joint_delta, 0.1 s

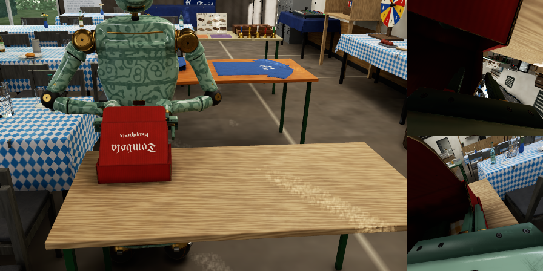R joints 25 37 -83 121 -17 -102 127, 397 -136 925, 96 -5 -28, -7 -100 -6, 2. L joints 2 29 -56 121 -34 -78 102, 398 129 923, 96 4 -29, -5 100 -5, 46. Torso joints 393. Base. Camera 1895 154 1582, -91 8 -40, 9 100 0

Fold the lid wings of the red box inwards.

R499499499499496499503498 L416440598501442608407500 B500500500
